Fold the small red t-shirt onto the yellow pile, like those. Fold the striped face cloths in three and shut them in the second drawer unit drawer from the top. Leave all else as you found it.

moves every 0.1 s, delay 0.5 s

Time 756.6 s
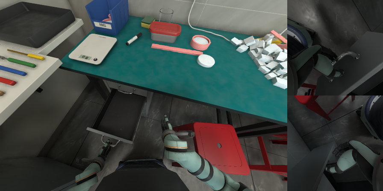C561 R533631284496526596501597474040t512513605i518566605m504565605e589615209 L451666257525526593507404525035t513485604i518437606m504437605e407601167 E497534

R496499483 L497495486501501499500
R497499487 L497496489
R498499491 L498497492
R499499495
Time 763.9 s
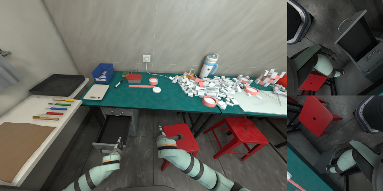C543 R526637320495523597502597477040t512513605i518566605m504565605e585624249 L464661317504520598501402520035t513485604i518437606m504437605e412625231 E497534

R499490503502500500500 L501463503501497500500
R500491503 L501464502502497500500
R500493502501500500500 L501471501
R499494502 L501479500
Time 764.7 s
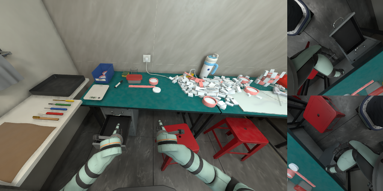C543 R526629324494518598501598482040t512513605i518566605m504565605e583623252 L465631322496517598499402517035t513485604i518437606m504437605e423627236 E497534

hold
hold
L500498499
B500500498
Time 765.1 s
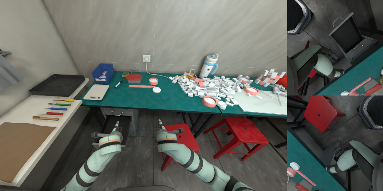C543 R526629325494517598501599483040t512513605i518566605m504565605e583623252 L466628322496517598499401517035t513485604i518437606m504437605e425628236 E497534

B499500494
B499499489
B499498484
B499498480
B499499476
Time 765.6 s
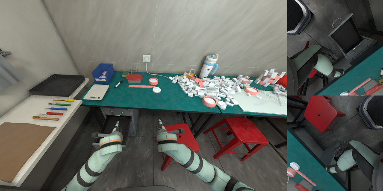C543 R526629325494517598501599483040t512513605i518566605m504565605e583623252 L466628322495517598500402517035t513485604i518437606m504437605e426628236 E497534

B498498471
B498497467
B498497463
B498497459
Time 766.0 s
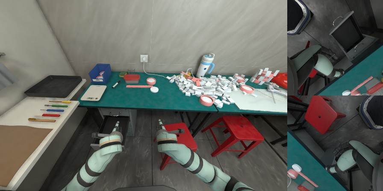C543 R526628325494517598501599483040t512513605i518566605m504565605e584623252 L466628322495517598500402517035t513485604i518437606m504437605e426628237 E497534

B497497455
B497497451
B497497447
B496496444
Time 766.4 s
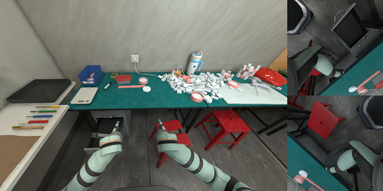C543 R526628325494517598501599483040t512513605i518566605m504565605e584623251 L466628322495517598500402517035t513485604i518437606m504437605e426628237 E497534

B496495441
B496495437
B496496434
B496496432
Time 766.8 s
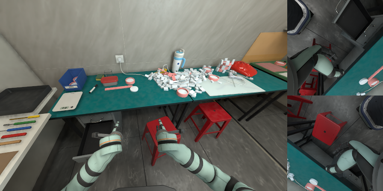C543 R526628325494517598501599483040t512513605i518566605m504565605e584623251 L466628322495517598500402517035t513485604i518437606m504437605e426628238 E497534

B496495429
B495495426
B495495424
B495494422
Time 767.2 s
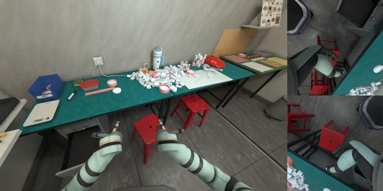C543 R525629325494517598501599483040t512513605i518566605m504565605e584623250 L466628322495517598500402517035t513485604i518437606m504437605e426628238 E497534

B495494421
B495494419
B495494417
B495495417
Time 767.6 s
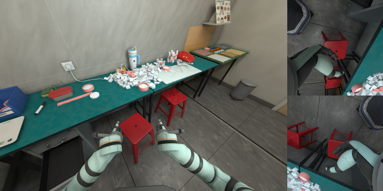C543 R526629324494517598501598483040t512513605i518566605m504565605e585623250 L466628322495517598500402517035t513485604i518437606m504437605e427628238 E497534

B495495416
B495494415
B494494415
B494494415
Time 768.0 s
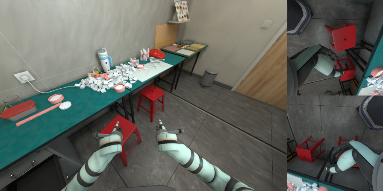C543 R526629325494517598501599483040t512513605i518566605m504565605e585623249 L466628322495517598500402517035t513485604i518437606m504437605e427628238 E497534

B495494415
B495494415
B495494416
B495494416
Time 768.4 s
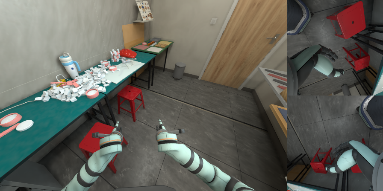C543 R526628325494517598501599483040t512513605i518566605m504565605e585623249 L466628322495517598500402517035t513485604i518437606m504437605e427628238 E497534

B494494418
B494494419
B495495420
B495495422
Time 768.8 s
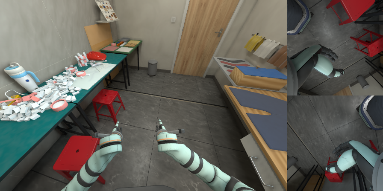C543 R526629325494517598501598483040t512513605i518566605m504565605e585623249 L466628322495517598500402517035t513485604i518437606m504437605e427628238 E497534

B495495425
B496495427
B496495429
B496495431
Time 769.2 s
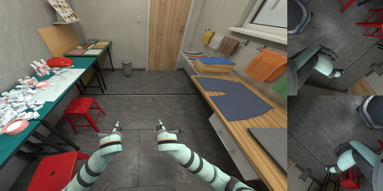C543 R525628325494517598501599483040t512513605i518566605m504565605e584623250 L466628322495517598500402517035t513485604i518437606m504437605e427628238 E497534

B496495434
B496495438
B496496441
B496496444
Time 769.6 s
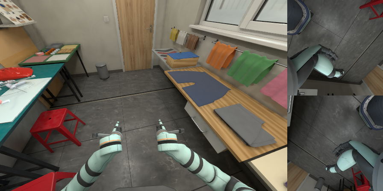C543 R526628325494517598501599483040t512513605i518566605m504565605e585623250 L466628322495517598500402517035t513485604i518437606m504437605e427628238 E497534

B497496448
B497497451
B497497455
B498497459
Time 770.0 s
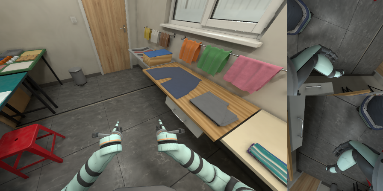C543 R525629325494517598501599483040t512513605i518566605m504565605e584623250 L466628322495517598500402517035t513485604i518437606m504437605e426628238 E497534

B498498463
B498498467
B498498472
B499498476
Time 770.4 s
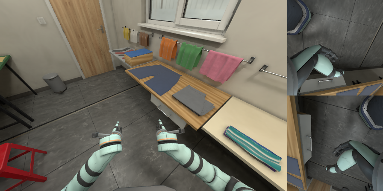C543 R525629325494517598501598483040t512513605i518566605m504565605e584623251 L466628322495517598500402517035t513485604i518437606m504437605e426628237 E497534

B499498480
B499499485
B499499489
B500499493
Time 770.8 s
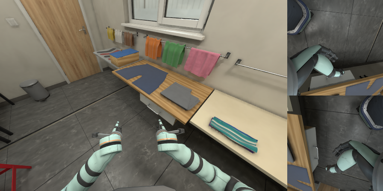C543 R526629325494517598501599483040t512513605i518566605m504565605e584623252 L466628322495517598500402517035t513485604i518437606m504437605e426628237 E497534

B500500497
B502499493
B505497482
B508495471
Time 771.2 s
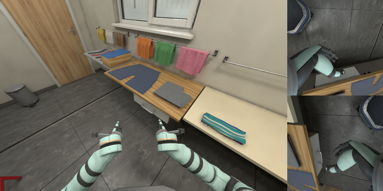C543 R525629325494517598501599483040t512513605i518566605m504565605e583623252 L466628322495517598500402517035t513485604i518437606m504437605e426628237 E497534

B510493461
B513491451
B515489442
B517487435
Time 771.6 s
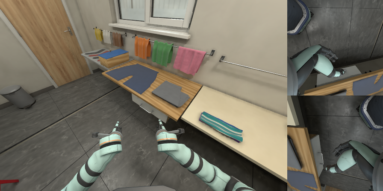C543 R526628325494517598501599483040t512513605i518566605m504565605e584623253 L466628322495517598500401517035t513485604i518437606m504437605e427628238 E497534

B518486430
B519486426
B520486424
B520485423
